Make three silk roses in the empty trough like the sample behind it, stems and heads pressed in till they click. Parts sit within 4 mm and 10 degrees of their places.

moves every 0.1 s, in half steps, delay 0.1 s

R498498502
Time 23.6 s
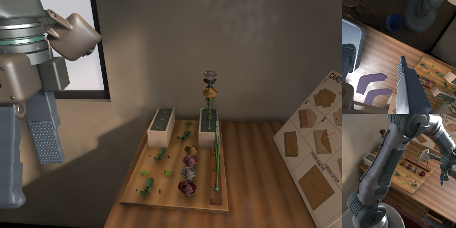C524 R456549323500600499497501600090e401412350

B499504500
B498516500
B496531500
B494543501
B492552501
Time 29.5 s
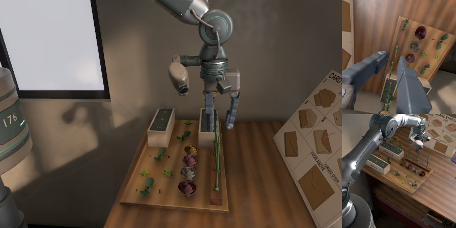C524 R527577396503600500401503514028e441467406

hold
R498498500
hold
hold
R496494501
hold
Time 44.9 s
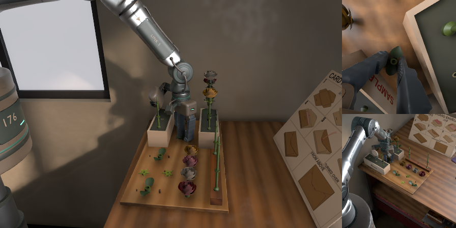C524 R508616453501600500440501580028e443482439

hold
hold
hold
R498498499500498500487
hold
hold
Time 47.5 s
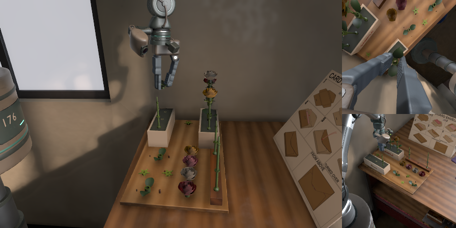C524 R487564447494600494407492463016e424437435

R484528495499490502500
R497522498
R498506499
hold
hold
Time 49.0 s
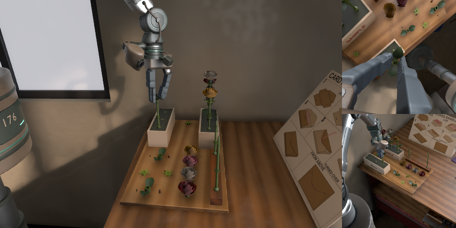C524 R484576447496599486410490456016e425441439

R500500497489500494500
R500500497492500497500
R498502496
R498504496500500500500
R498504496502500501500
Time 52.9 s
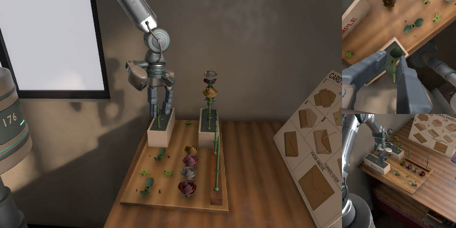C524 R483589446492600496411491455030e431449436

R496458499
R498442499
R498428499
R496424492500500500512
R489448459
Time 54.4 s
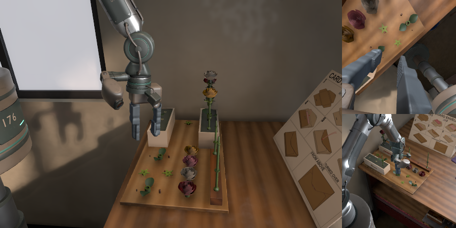C524 R473590405490599495408489462042e431444411

R491574473498502499500
R496556488
R497536498
R499516502
R499504502
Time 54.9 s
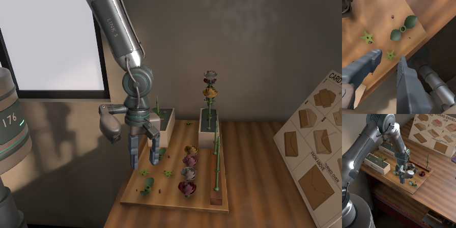C524 R472608398489599495408488464042e438458406

hold
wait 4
R498496503
hold
hold
hold
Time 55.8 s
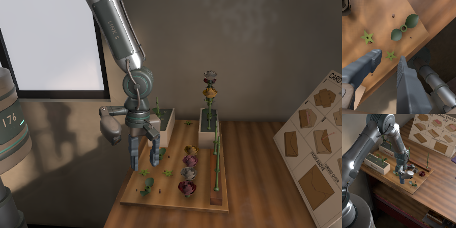C524 R472608399490599495408489464042e438458406

R497510501
R495522501499502502500
R496526502
R499524502500500500500
R502518501
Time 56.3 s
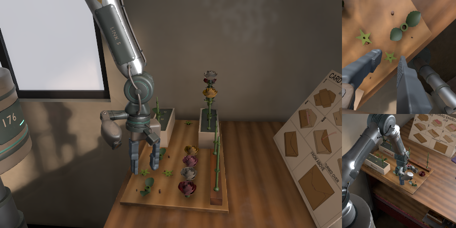C524 R472612399489599495407488465042e439462406

R500514500
hold
hold
hold
R497500501500500500487
hold
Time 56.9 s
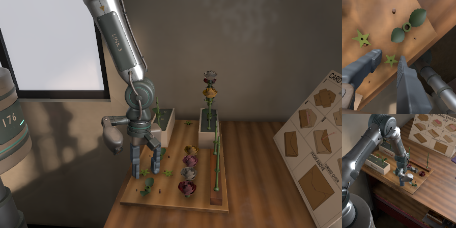C524 R472615399489599495407488464041e440465406

hold
hold
hold
hold
R497484501500500500495
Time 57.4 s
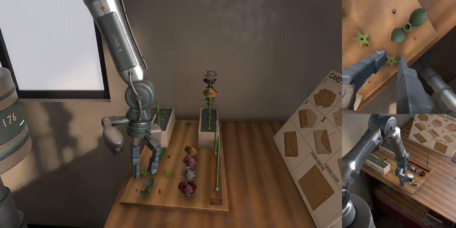C524 R472616399489599495407488464032e440465406

R498466503
R500446512500502500500
R503432523
R507424539499506502500
R509420552500508500500
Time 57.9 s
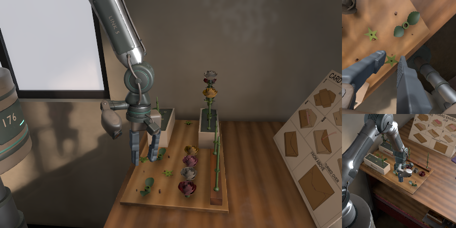C524 R473604402489599495407488466032e437456408

R509422562500508500500
R509426567502508501500
R513430570502510501500
R514430570500510500500
R513432570500510500500
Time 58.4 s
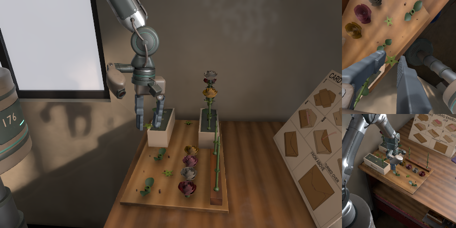C524 R476584420489599496404489474032e430442419

R513436574502510501500
R513440575502508501500
R514444577500508500500
R514456572500506500500
R511474562502504501500
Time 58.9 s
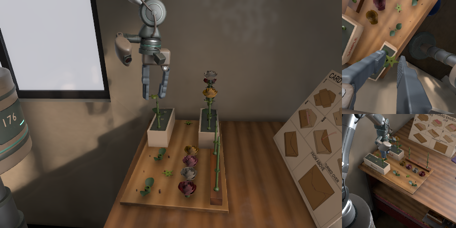C524 R480568440489599496402489482032e423435429

R506500536
R500518511
R498516499
R499504497
hold
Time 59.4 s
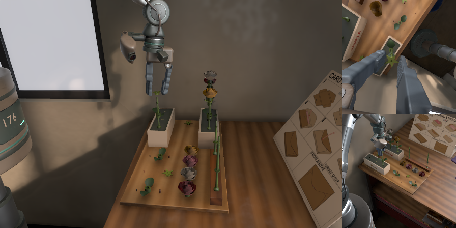C524 R482569447489599497402488483032e424437434

hold
hold
hold
R497498497
R498498495
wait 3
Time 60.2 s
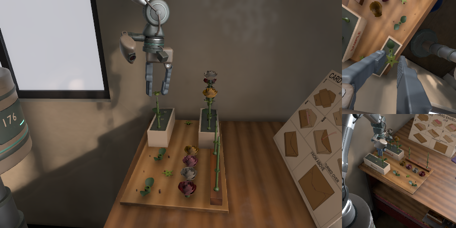C524 R482569447489599497402488483032e424437434

R496502501
R496508501498500499500
R498508499
R498506499
R499504497
R497504497
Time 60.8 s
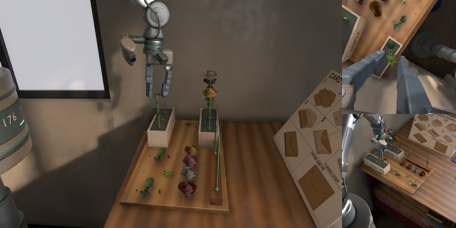C524 R482571447489599496402488483032e425438434

hold
R498498499
hold
hold
R498502499
R498508499
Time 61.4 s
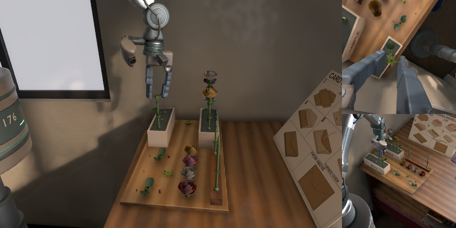C524 R482572447489599496402488483032e425439434

R498512499
R498512499
R496508499
R496506499
R496504499
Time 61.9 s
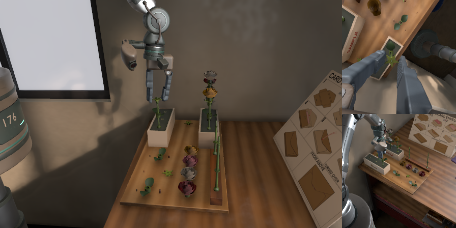C524 R482575447489599496402488483032e426441435

hold
hold
R498500499500500500510
R498500499500500500508
hold
hold
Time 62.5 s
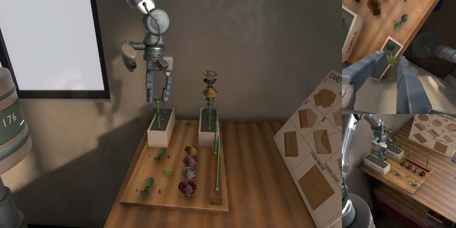C524 R482576447489599496402489483040e427441435

hold
hold
R494492498
R492486497
R492474497
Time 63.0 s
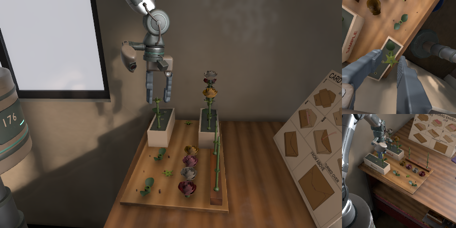C524 R481576447489599496402488483040e426441435

R499462496500502500487
R523458483501504498500
R550466467501508496500
R568478455501512496500
R578490448500514494500
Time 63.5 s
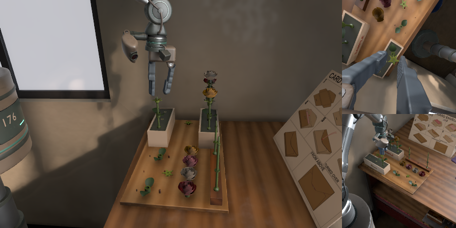C524 R486567443490599497401490486027e425438432

R580496449500516492500
R579500448500516490500
R580504448500518490500
R580508448501518490500
R579512450501516490500
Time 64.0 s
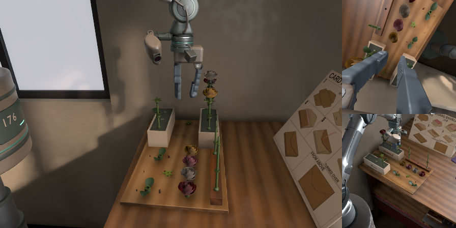C524 R508567430496600498400496501027e433448424

R576516450500516490500
R568522456500512492500
R555528464499508494500
R532530480499506494500
R511526492
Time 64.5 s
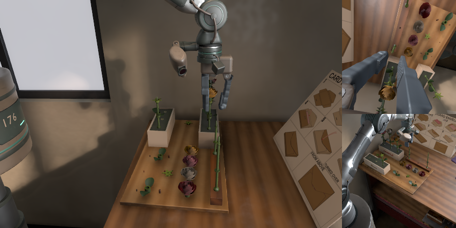C524 R528572417502600499401502514027e441465417

R498514500
hold
hold
hold
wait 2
R498496502
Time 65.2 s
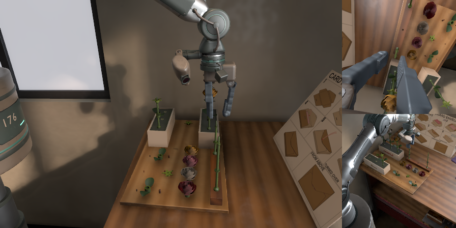C524 R529577416504600499401504515027e442468417

hold
R496498501
hold
hold
R498510500
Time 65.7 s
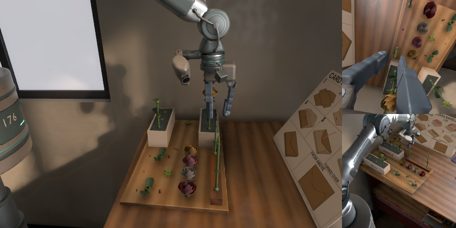C524 R529577416504600499401504515027e442468417

R498526500
R496546501
R496558501
R498560500
R500554500
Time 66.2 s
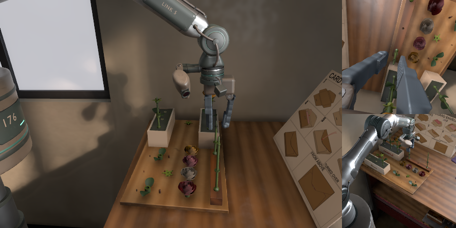C524 R529588417504600499401504515027e444475417

R500540500
R504526499
R506516499
R506512499
hold
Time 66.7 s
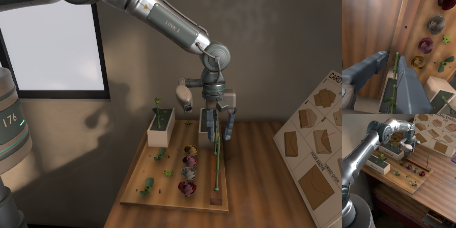C524 R531597416504600499401504515027e446485417

hold
hold
hold
R496498499500498500472
hold
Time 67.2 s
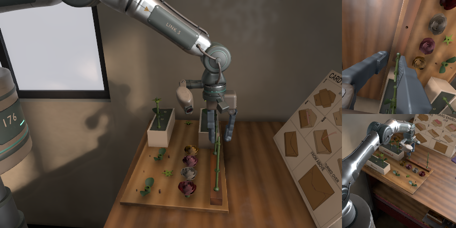C524 R532598416504600499401504515027e446486417

R498498500500500500500
R498496500
hold
hold
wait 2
R496486501
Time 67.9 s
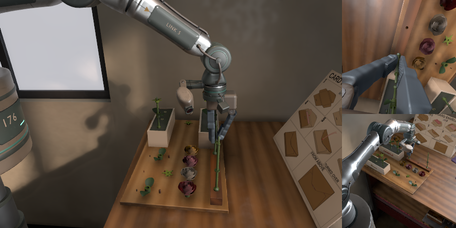C524 R532598416504600499401504515004e446486417

R496476501
R496462501
R492450502
R478430511
R454422523
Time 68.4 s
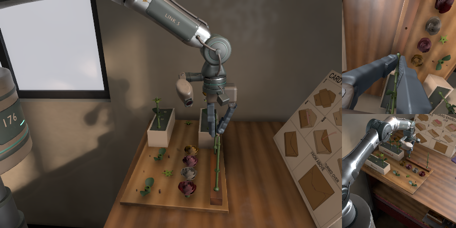C524 R531591416504600499401504515004e445480417

R433426540
R421440551
R417456560
R418464568
R422472576
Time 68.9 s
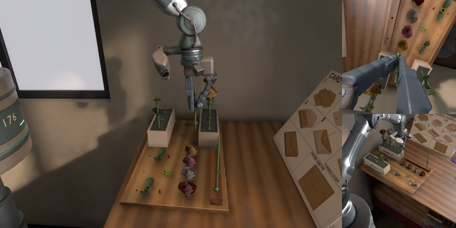C524 R514574428505600499401505515004e435452423

R425476581
R432482586
R439486592
R448494596
R459500600
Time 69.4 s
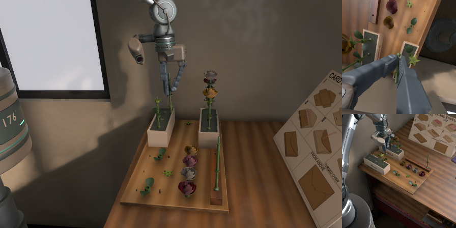C524 R496569450504600498401505514004e425439435

R472508604
R484516603
R498530590
R506544570
R505544538
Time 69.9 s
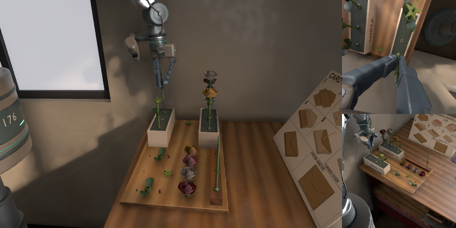C524 R490573478504600498401504514004e423444450

R502536510
R497518496
hold
R498496498
hold
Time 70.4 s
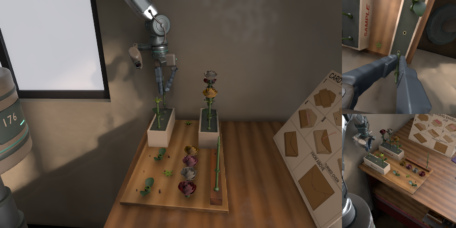C524 R491581483504600499401504514004e426450454

hold
hold
R499496496
R499496494
hold
hold
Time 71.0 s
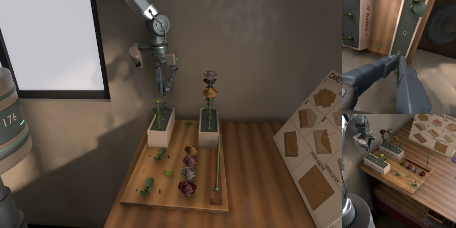C524 R491581482504600499401504514004e426450454

hold
R498504500
R498510500
R498512498
R497510496
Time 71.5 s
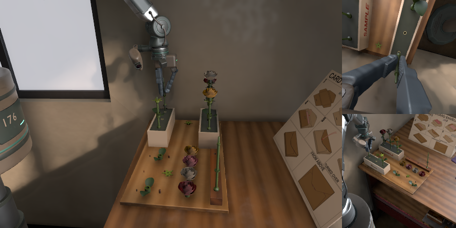C524 R491583483504600499401504514004e426452454

R497508496
R498506498
R498502498
hold
hold
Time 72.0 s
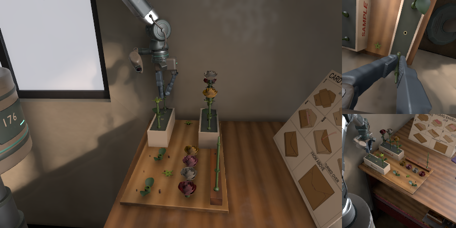C524 R491585483504600499401504514004e427453455

hold
R498508498
R498518498
R498522498
R500520498
R500516498
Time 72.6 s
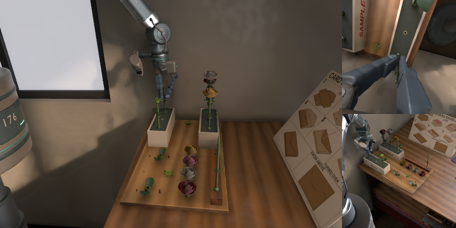C524 R491588483504600499401504514004e428456455

R498518498
R498520498500500500500
hold
hold
R498510498
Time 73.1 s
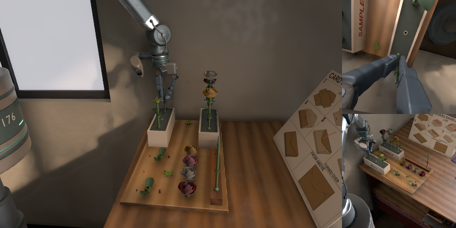C524 R491589483504600499401504514004e429457455

R498502498
R498498498
R498496498
R498494498
hold
hold
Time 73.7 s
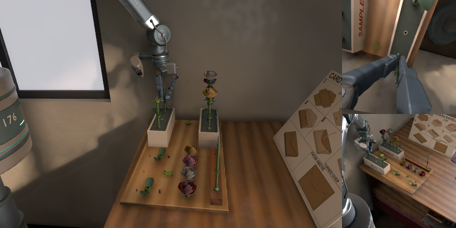C524 R491589483503600499401504514004e428456455

R498494498500500500520
hold
hold
hold
hold
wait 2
